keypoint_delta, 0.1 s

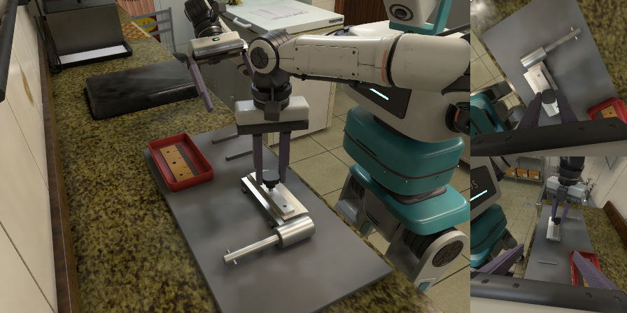R -16 381 783, 33 67 -67, -90 1 -44, 128. L 51 456 573, 0 100 0, -100 0 -8, 36. Base. Camera 543, -3 58 82, 100 5 0

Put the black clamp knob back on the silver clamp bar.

L500505500535500503465500497 B500500500
